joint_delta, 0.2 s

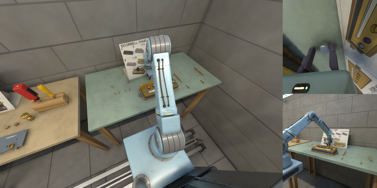R joints 12 45 -6 88 -9 54 56, 619 -154 18, 1 0 -100, 100 0 1, 40. Torso joints 475. Base. Camera 9 157 615, 57 -23 -79, -38 -93 0

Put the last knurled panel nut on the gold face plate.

R500500500500500500500474 B500500500
